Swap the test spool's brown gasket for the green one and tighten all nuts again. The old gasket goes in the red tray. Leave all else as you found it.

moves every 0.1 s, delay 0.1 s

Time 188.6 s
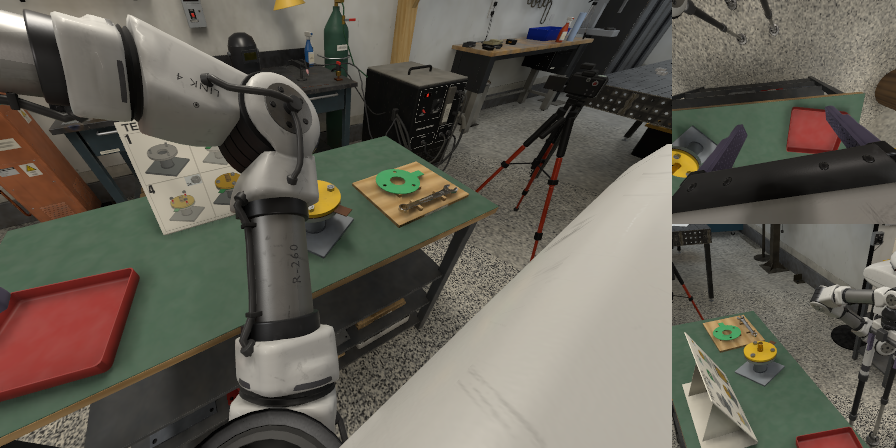C543 R414549272499600500419499441110e480527321

hold
R500497500
R500491500e500491500
R500482500e500482500
R500475500e500477500
R500475500e499477499
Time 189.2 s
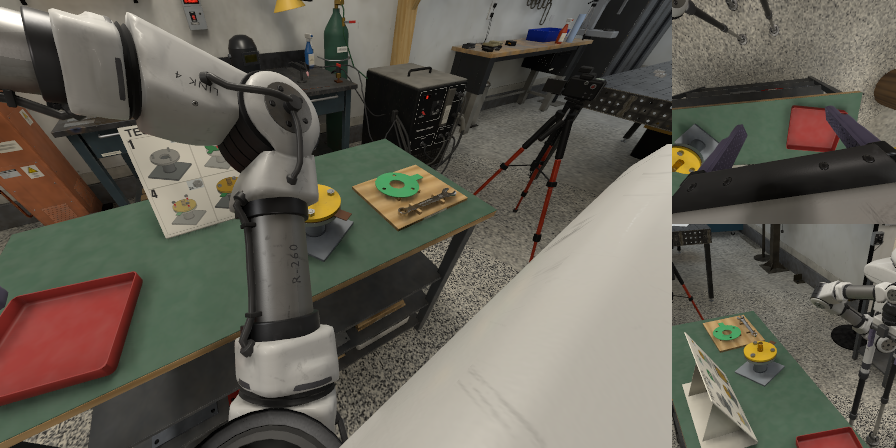C543 R414548272499600500419499441110e480527321

R500476500e499477499
R500478500e500478500
R500483500e501480501
R500492500e501488502
hold
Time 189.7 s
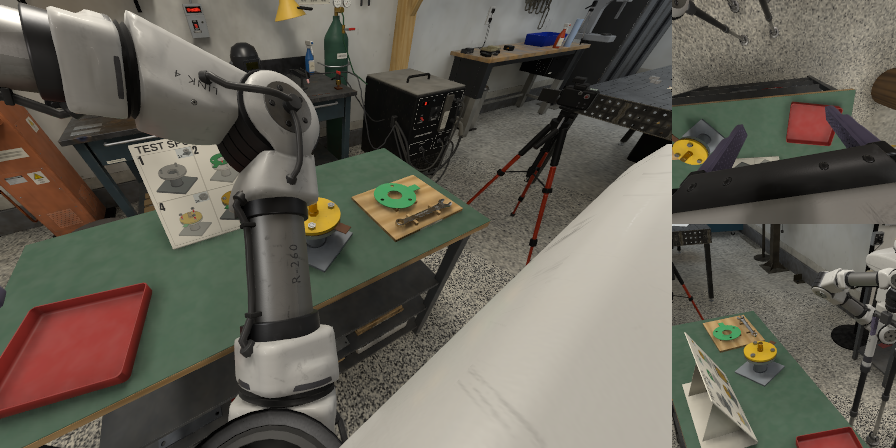C543 R413549272499600500419499441110e480527321

hold
hold
hold
hold
B501499495
B504498484
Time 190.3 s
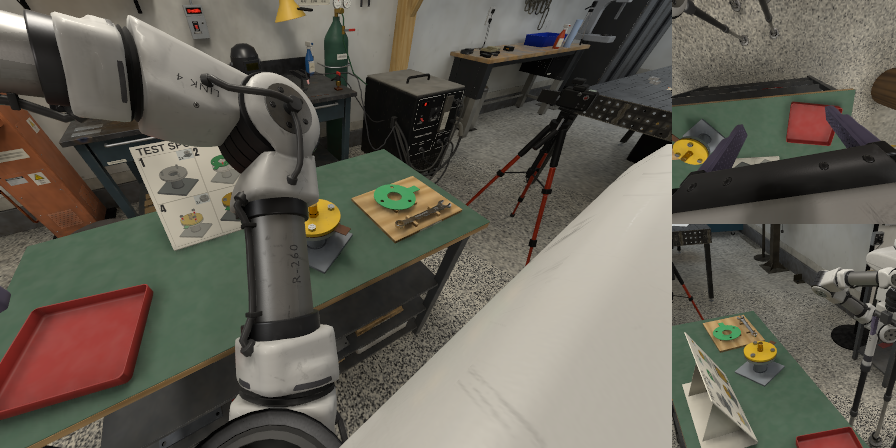C543 R414549272499600500419499441110e481527321

B507496471
B510494459
B512492448
B514491439
B515489432
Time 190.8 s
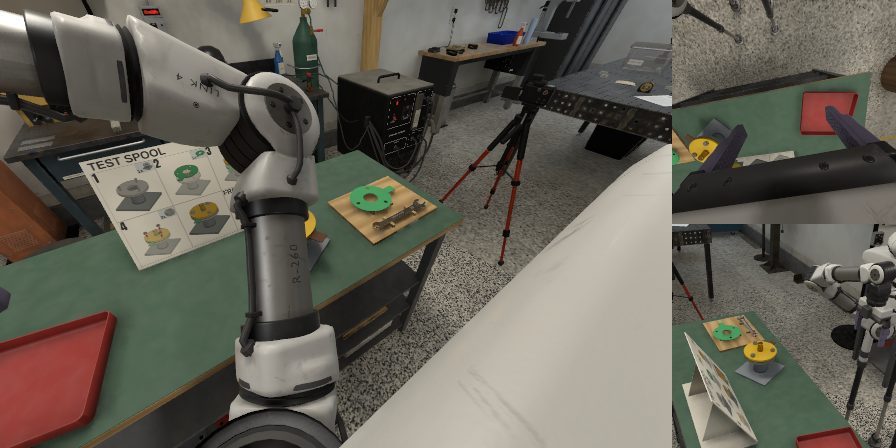C543 R414549272499600500419499441110e483527323

B516489427
B517488424
B517488424
B517488425
B516489429
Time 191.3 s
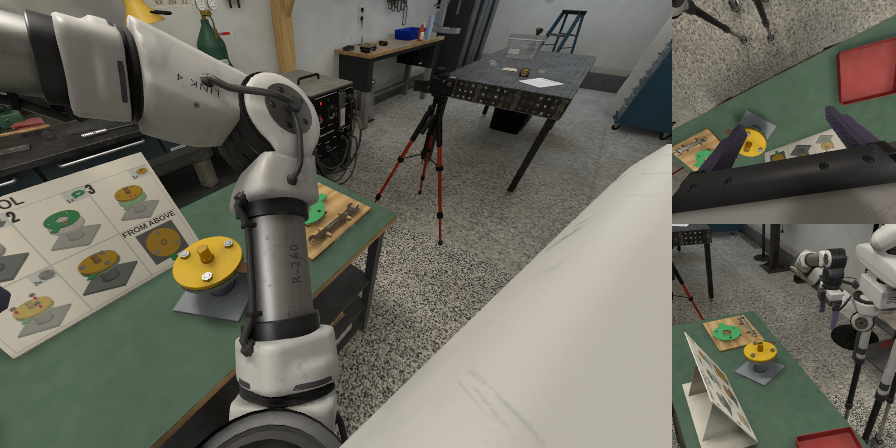C543 R414549272499600500419499441110e484527323

B515490435
B513492443
B511493452
B509495462
B506496474
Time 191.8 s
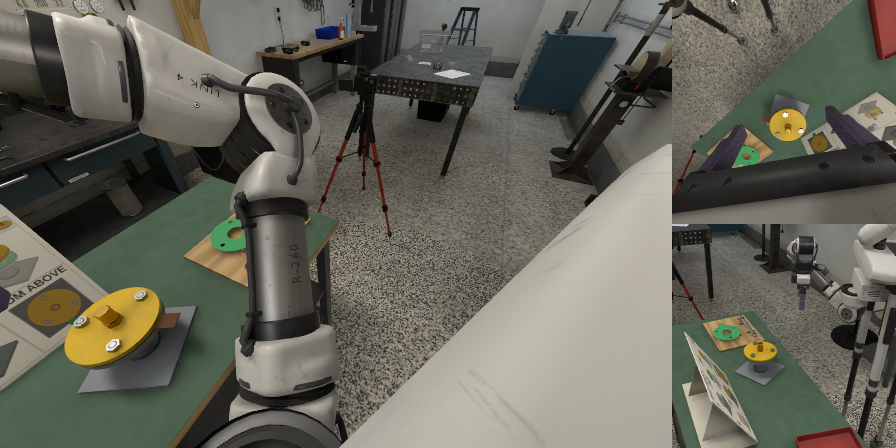C543 R414549272499600500419499441110e482527322

B503498487
hold
hold
hold
hold
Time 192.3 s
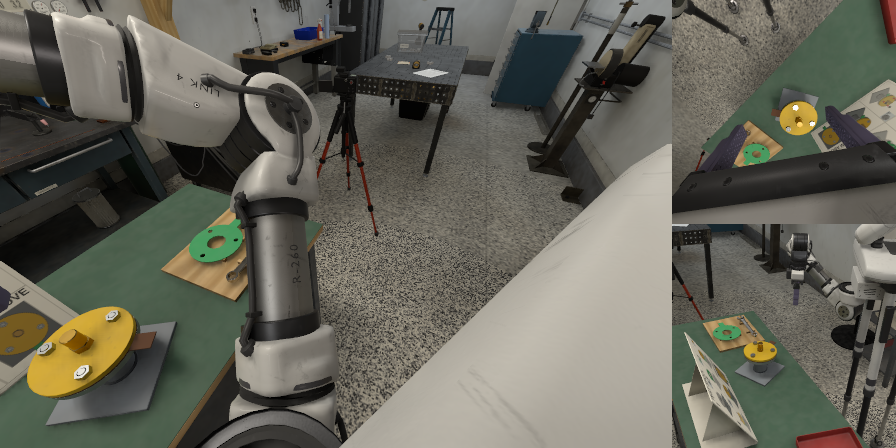C543 R414549272499600500419499441110e480527321

R498506502500513500460
R496512503500528500460e504500501
R495517504500541500460e501505503
R494519505500548500460e501505503
R493521506500551500460e500507504
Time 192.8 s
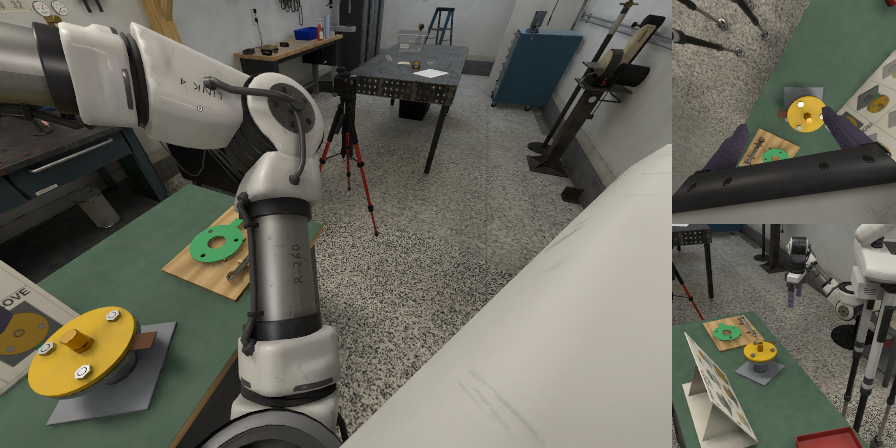C543 R412555273500600500400500491080e482528322

R493521505501552500460e498508505
R493521505501552500462e497510506
R493521506500552500500e498509506
R493521506500552501500e499508505
R494521506501552500500e499507504
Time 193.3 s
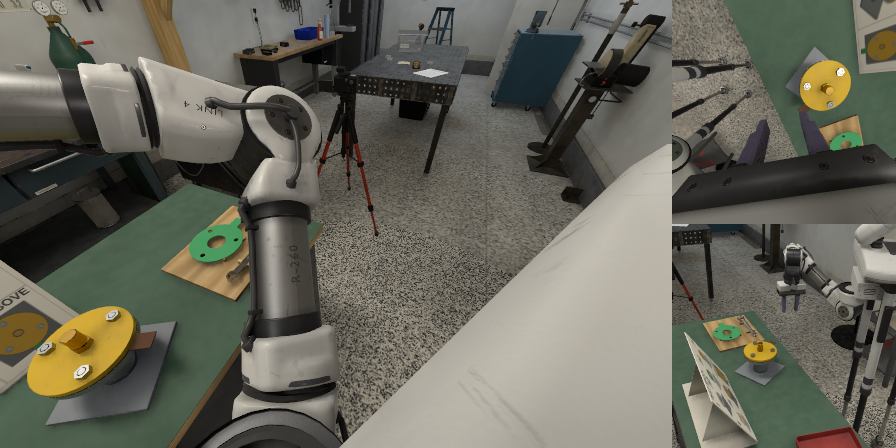C543 R408566276500600500427500569032e480532324

R493521505500552500500e497510505
R493521505500553500500e496512506
R493521505501553501500e499507504
R493521505501552500500e498508504
R493521506500552500500e496512506
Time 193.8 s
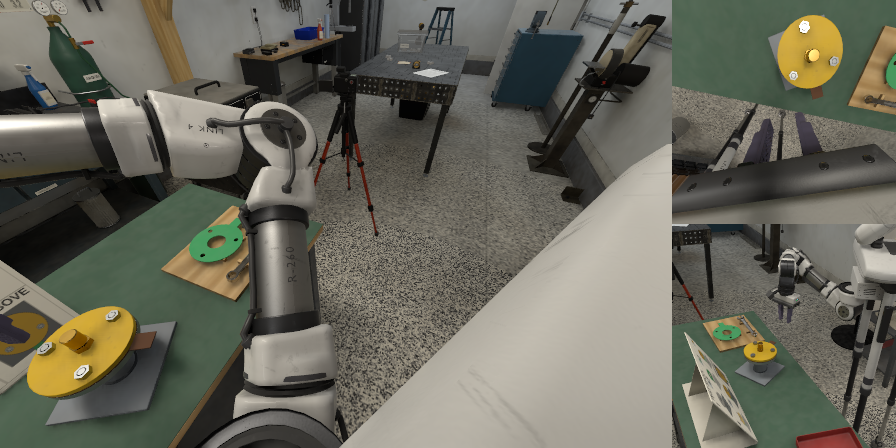C543 R405577278500600501514499599032e479537326

R493521506500552500500e497510505
R493521506501552501500e497511505
R493521505501552501500e499505502
R493521505500552500500e497508503
R493521505500552500500e497508503
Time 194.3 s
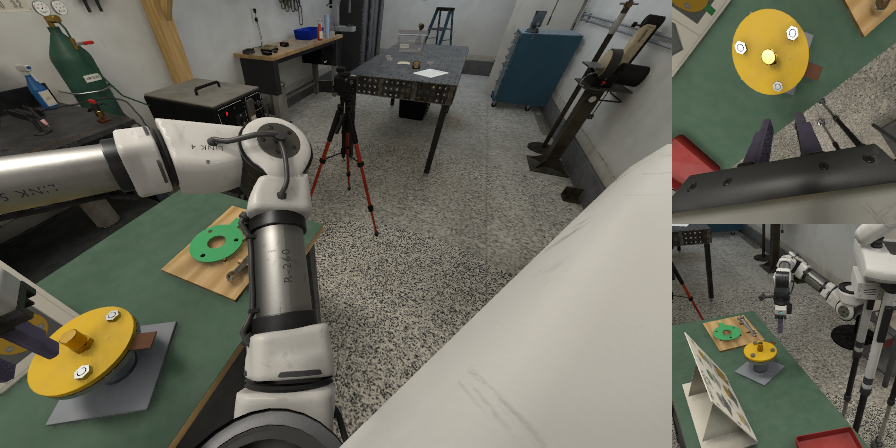C543 R401588282500600500589500546032e477541329

R494520505500549500500e495514505
R494518505501545500500e497507503
R495514503500536500500
R497510502500526500500
R499505501500514500500
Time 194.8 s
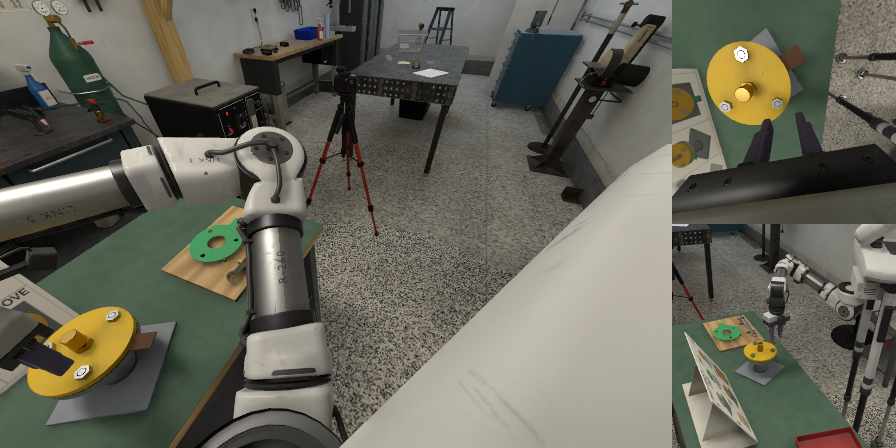C543 R398598284500600500594500466032e476543329

R500502501
hold
hold
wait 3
R497512503
R495524506500499501500
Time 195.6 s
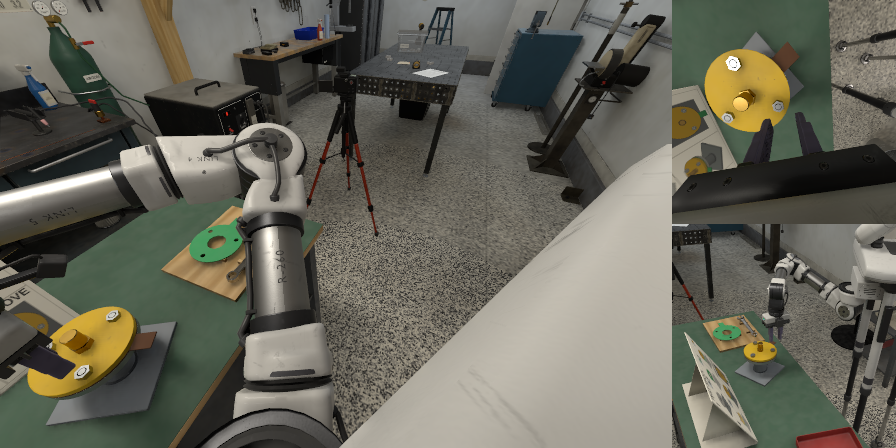C543 R398599284500600500593500463032e476544329

R495529505
R497526503
R499520501
R500515500
R500508500
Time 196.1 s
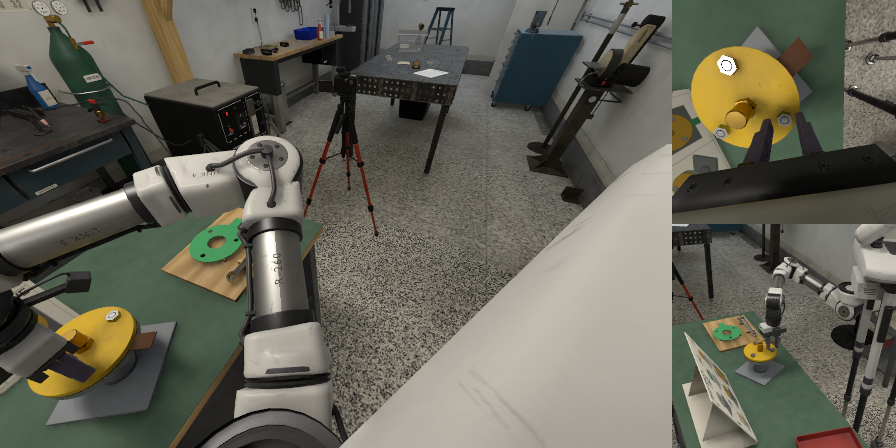C543 R396612286500600500593500463032e475549331

R500503500
hold
R500500500500500500482
hold
hold
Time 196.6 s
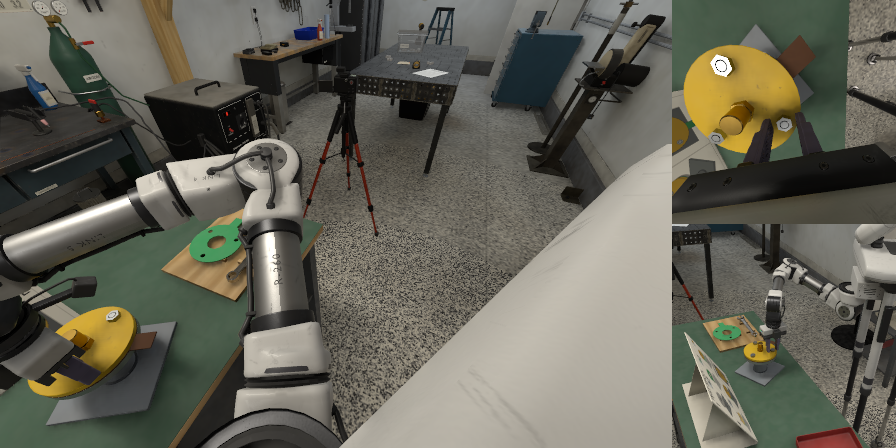C543 R396613286500600500593500464029e475549331

hold
hold
hold
R500500500500500500493
R499500500500500500504
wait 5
R500500500500475500500e498511503
R500500500500450500500
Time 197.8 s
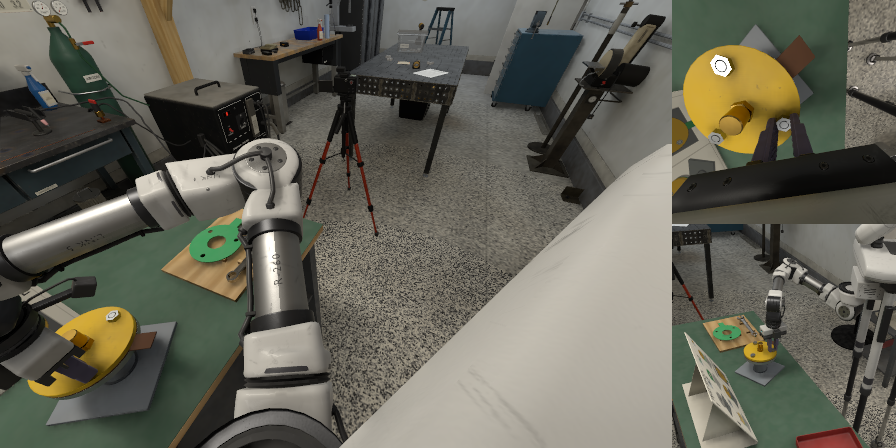C543 R396613286500600500597500475018e474551332

R500499500500439500500
R500499500500439500500
R500499500500439500500
R500499500500439500500e497520504
R501499500500439500500
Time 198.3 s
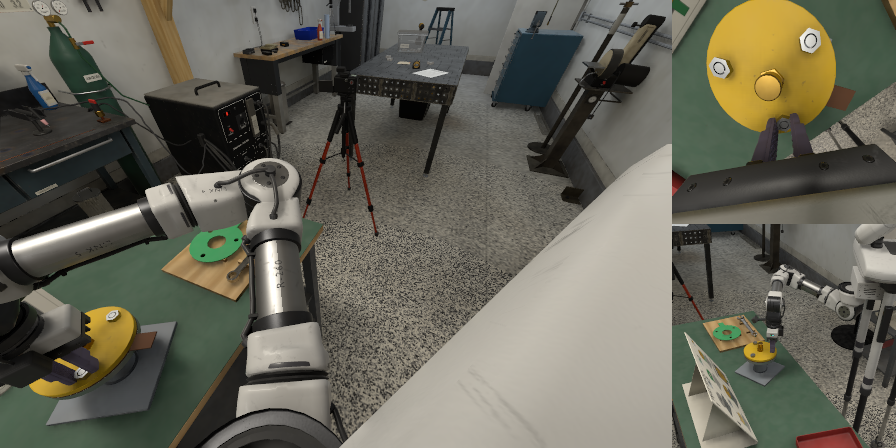C543 R396613286500600500565500576018e473560334

R501499500500439500500
R501499500500439500500
R501499501500439500500
R501499501500439499500
R501500501500439499500e501497500
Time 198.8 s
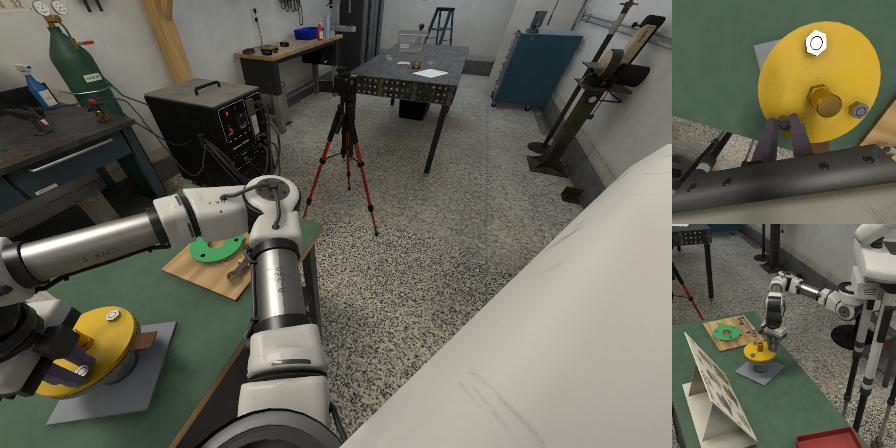C543 R396613286500600500451500587018e471567335

R501500501500439499500
R501500501500439500500
R501500501500439500500e501500500
R501500502500439499500e501492499
R500500502500439499500
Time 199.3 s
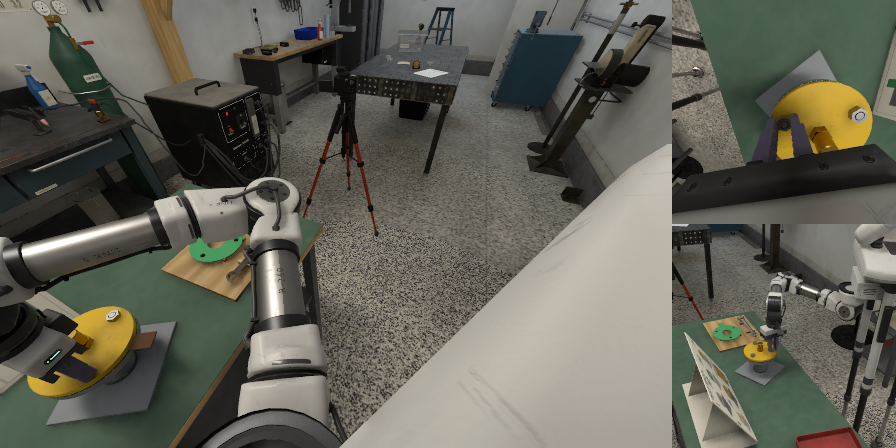C543 R396613285499600500400499505018e472566335

R500500502500439500500
R500500502500439500500e502496500
R500500502500439500500e502490499
R500500502501440500500
R500500502501439500500
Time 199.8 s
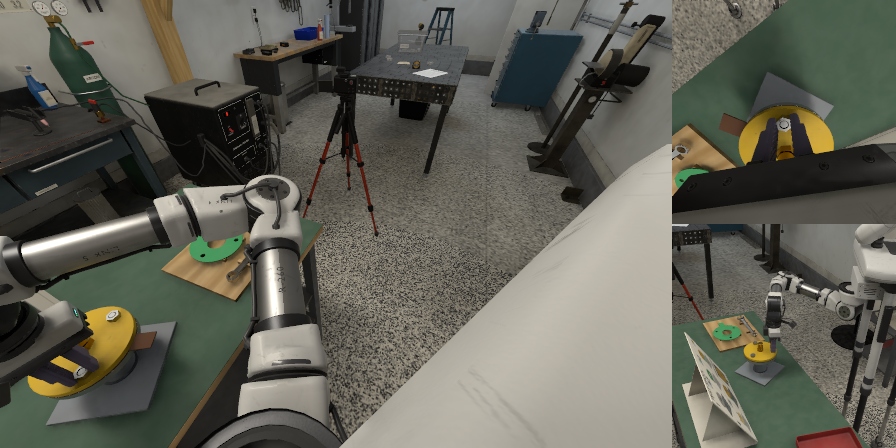C543 R396613286500600500451500413018e472567335

R500500501500439500500
R500500501500443500511
R499500501500464500500
R500500501500486500500
hold
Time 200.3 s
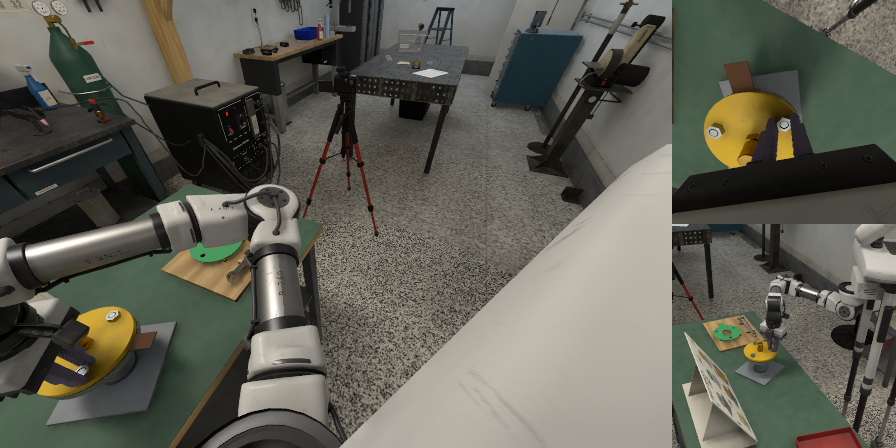C543 R396613286500600500526500403018e470571335

hold
hold
hold
hold
hold
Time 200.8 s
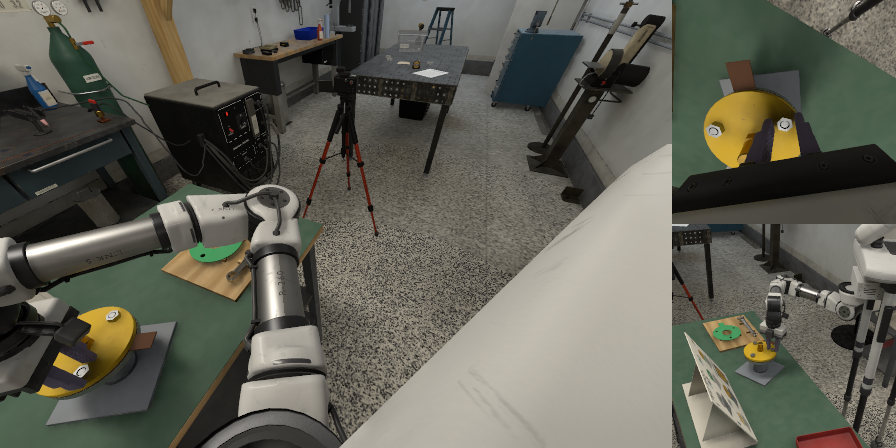C543 R396613286500600500526500403029e471571335

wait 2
R499500500500524500500e504482499
R499500500500549500500e505470497
R500499500500559500500
R501499499500559500500
R500500500500560500500
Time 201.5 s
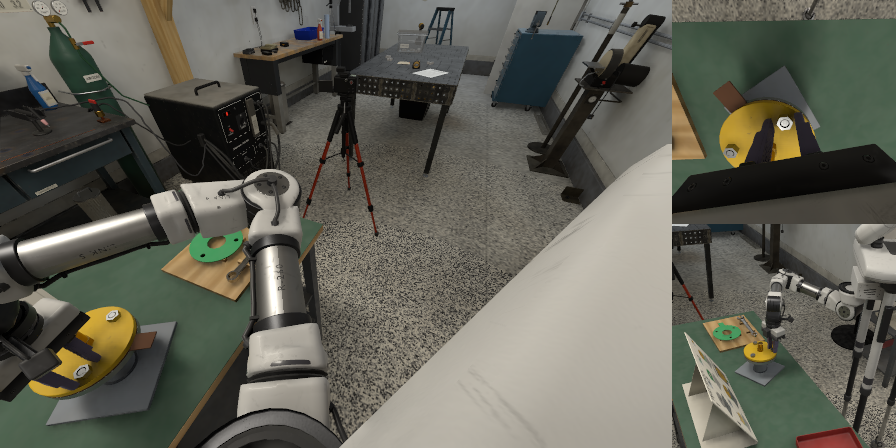C543 R396613286500600500461500408029e473561334

R500500500500560500500
R500500500500560500500e502490498
R500500500500560500500
R500500500500560500500e502489497
R500500500501560500500
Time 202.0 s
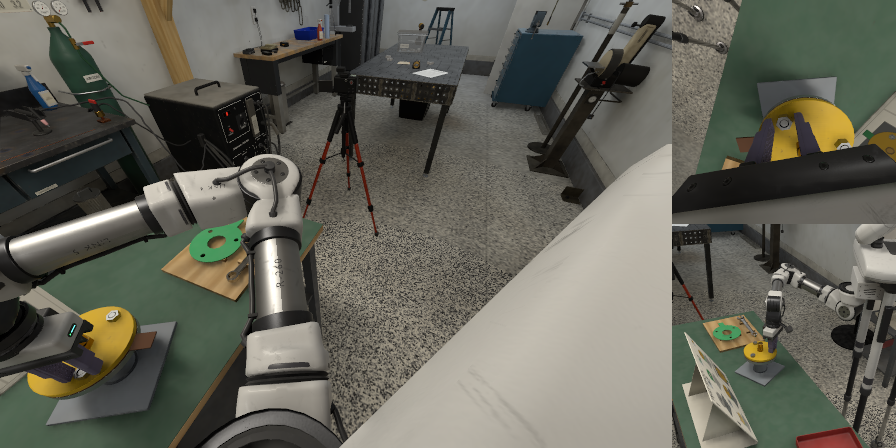C543 R396613286500600500400500493029e474554332

R500500499500560500500
R500500500500560500500
R500500500500560500500e502490497
R500500500501560500500e499505502
R500500500501559500500e499505502
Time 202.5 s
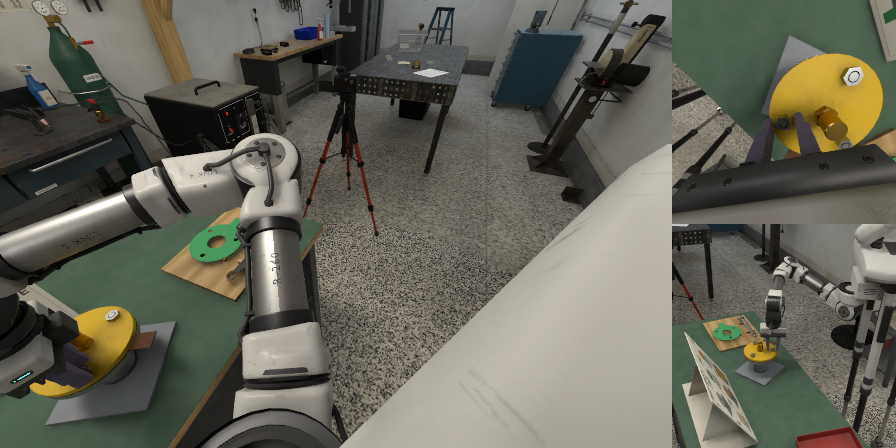C543 R396612286500600500448500585029e474548331

R500500500500559501500e502499500
R500500500500560501500e501500500
R500500500500560500500e500497499
R500500500500560500500e498503500
R500500500500560500500e500501500
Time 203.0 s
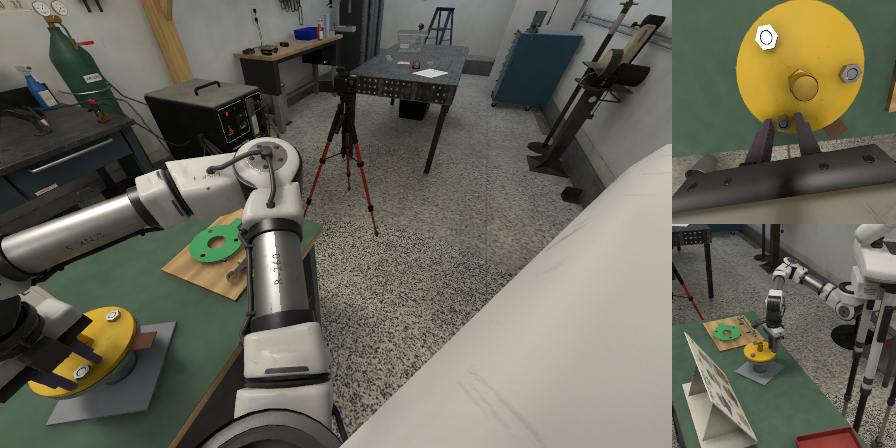C543 R396613286500600500551500586029e475549331

R500500500500560500500e499499499
R500499500500560500500e500500500
R500500500500560500500e499498499
R500500500500556500487e498505501
R500500500500536500500
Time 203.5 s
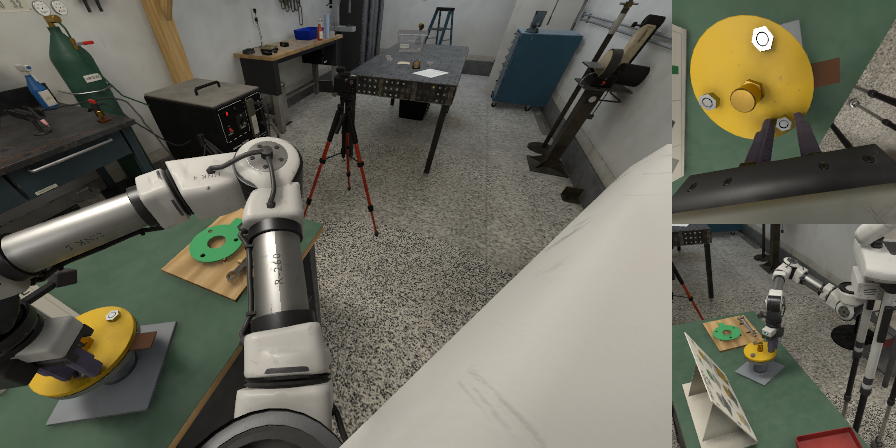C543 R396613286499600500599501485029e475549331

hold
hold
hold
R500500500500500499500
R500500500500500499497
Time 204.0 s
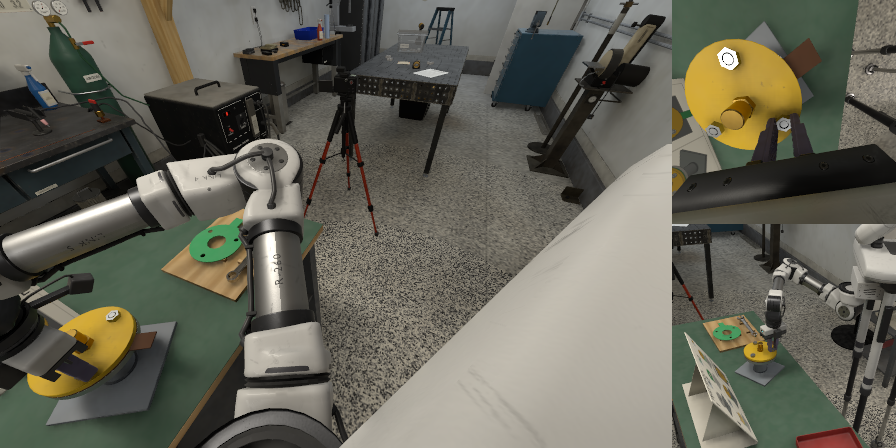C543 R396613286499600500596501474018e475549331

R500500500500500500500
hold
hold
R500500500500475500500
R500500500500450500500e497518505
R500500500500440500500
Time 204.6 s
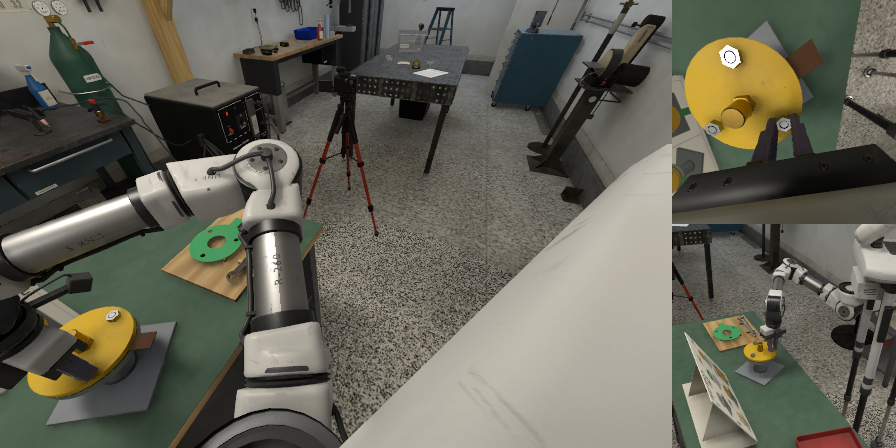C543 R396613286500600500600500497018e474553332

R500500500500439500500
R500500500500439500500
R501500500500439500500
R501500500500439500500
R501500500500439500500e498518503
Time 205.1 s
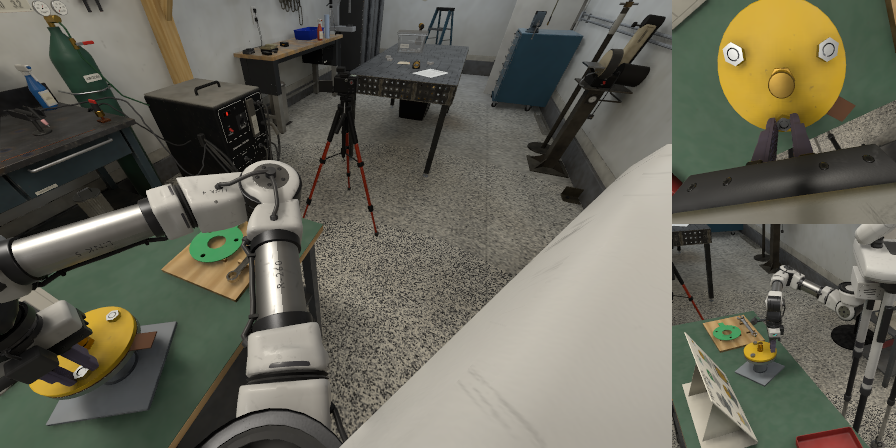C543 R396613286500600500537500593018e473561334

R501500501500439500500
R501500501500439499500
R501500501500439499500e500504501
R501500501500439499500e501497500
R501500501500439500500
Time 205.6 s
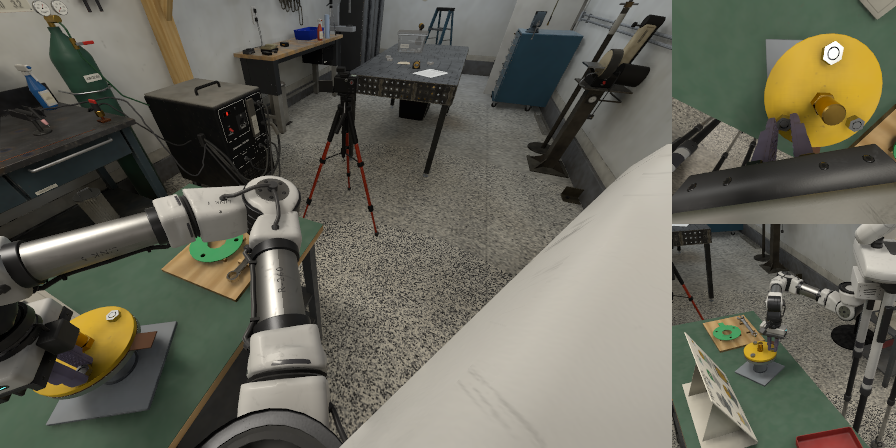C543 R396612286500600500433500574018e472566335

R501500501500439500500
R501500501500439499500e501497500
R501500502500439499500e501492499
R500500502500439500500
R500500502500439500500
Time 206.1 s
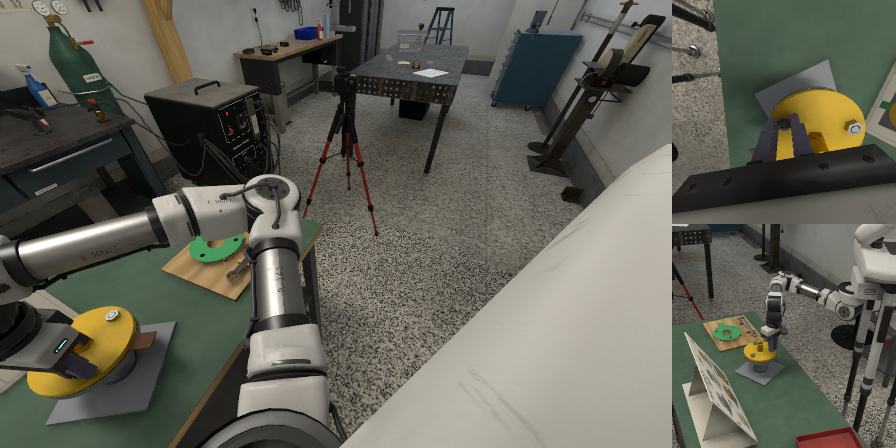C543 R396612286499600500404499473018e472567335

R500500502500439500500e500495499
R500500501501439500500
R500500501501439500500
R500500502500439500500
R500500501500439500500
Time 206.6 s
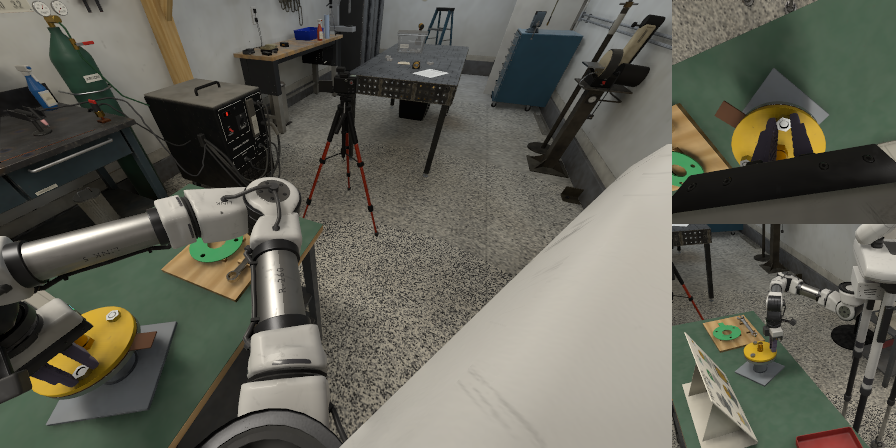C543 R396612286500600500482500402018e471569335

R500500501500443500510
R500500501500464500500
R500500501501486500500
hold
hold
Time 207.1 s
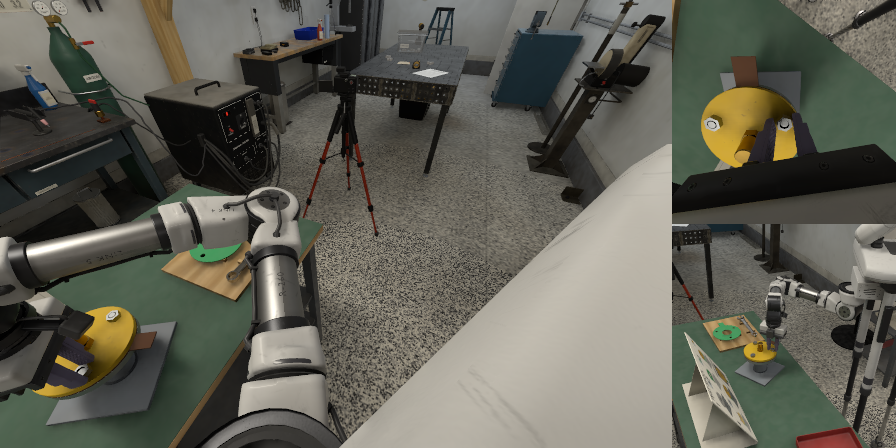C543 R396612286500600500536500407028e470572335

hold
hold
R500500500500525500500e503490500
R500500500500549500500e507470498
R500500500500559500500
R500499500500559500500
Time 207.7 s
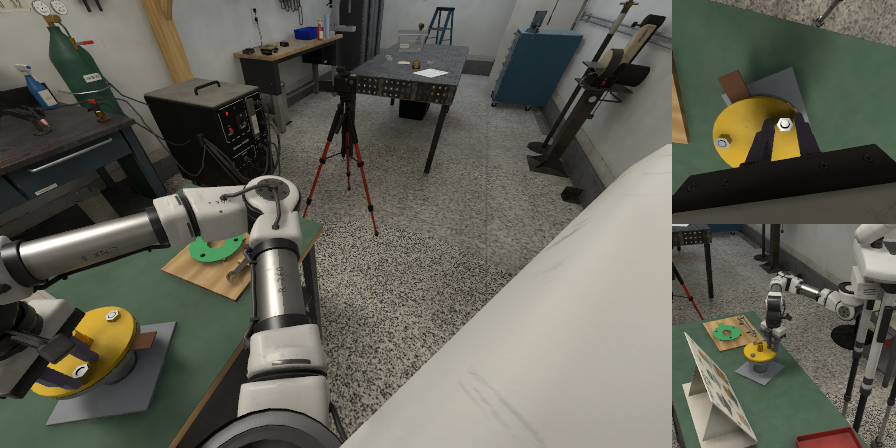C543 R396612286500600501481501402028e472563334

R500500500500560500500
R500500500500560500500
R500500499500560501500
R500499500500560501500e504488498
R500500500500560500500
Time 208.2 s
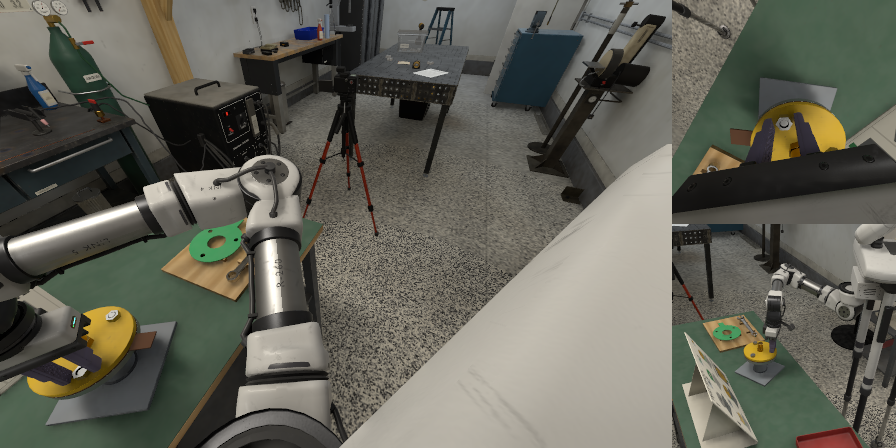C543 R396612286500600500404500472028e474555333

R500500500500560500500
R500500500500560500500
R500500500500560500500
R500500500500560500500e501491497
R500500500500559500500e500503501
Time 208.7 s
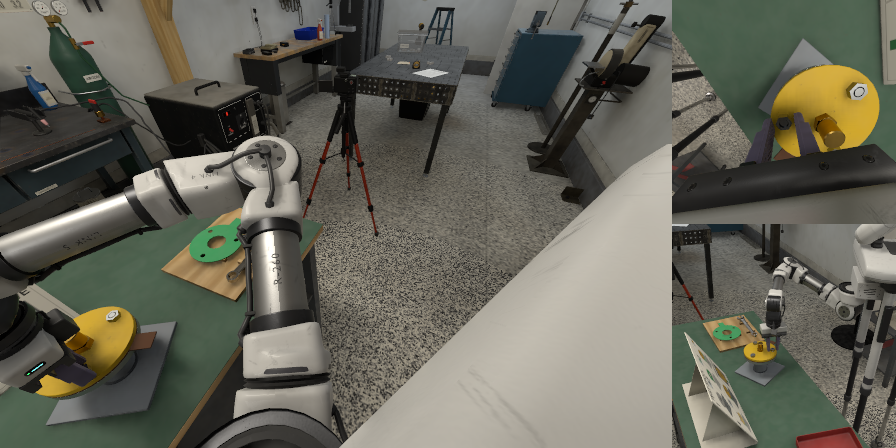C543 R396612286500600500439500579028e475547331

R500500500500559501500e501506502
R500500500501560500500e500500500
R500500500501560500500e499503501
R499500500500560500500
R500500500500560500500e500500500
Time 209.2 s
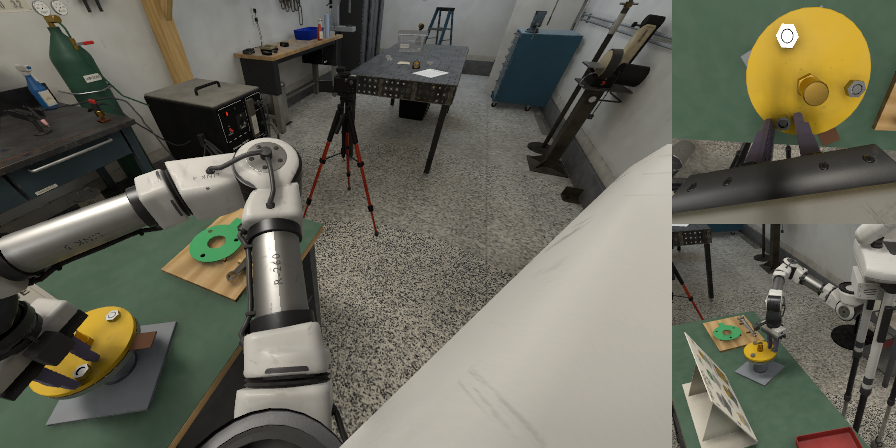C543 R396612286500600500532500595028e475548331

R500500500500560500500e500500500
R500500499500560500500e500503501
R500500500501560500500e498502500
R500500500501560500500
R500500500500556500488e500500500
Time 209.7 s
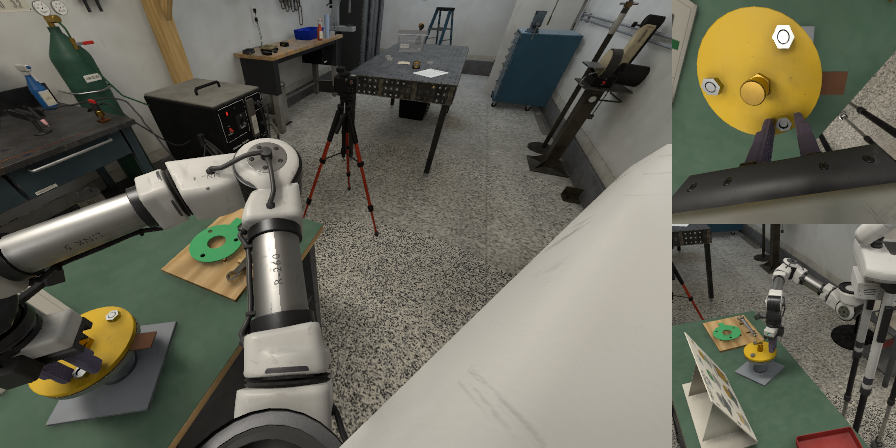C543 R396612286500600500600500505028e475548331

R500500500500535500500e499509503
R500500500500513500500
hold
R500500500500500500500
hold
R500500500500500500497
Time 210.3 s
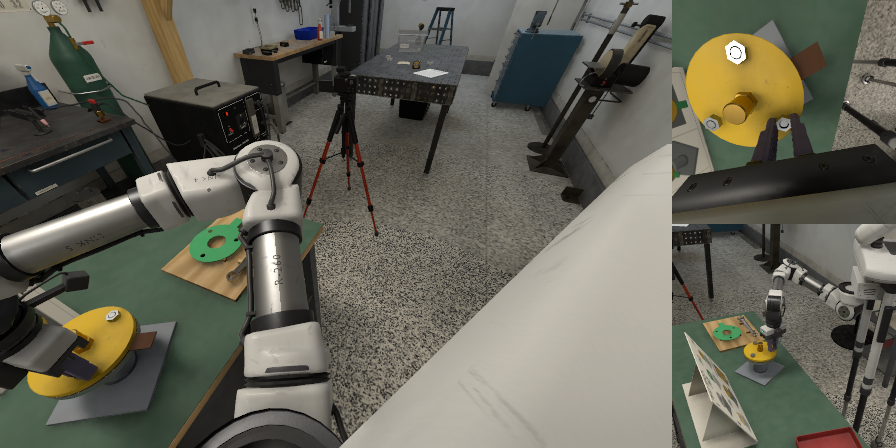C543 R396612286500600500599500484018e474550331

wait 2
R500500500500475500500
R500500500500450500500
R500500500500440500500
R500500500500439500500
R500500500500439500500e497519504
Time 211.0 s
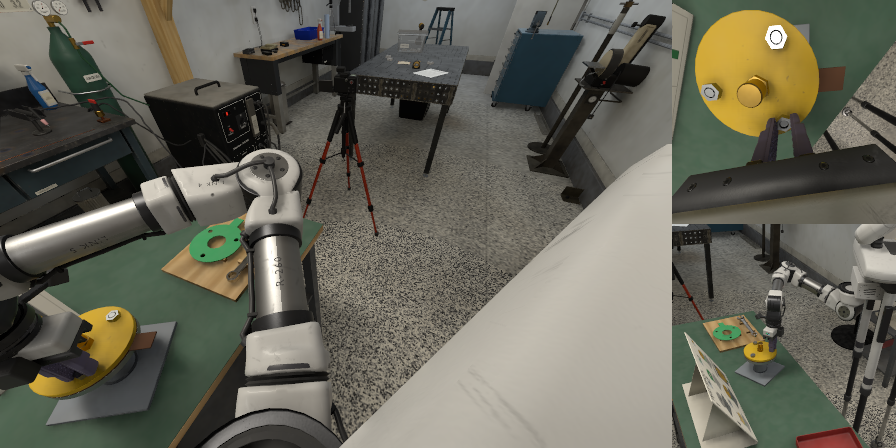C543 R396612286500600500587500549018e474556333

R500500500500439500500
R501500501500439500500
R501500501500439499500
R501500501500439499500
R501500501500439500500e498516502
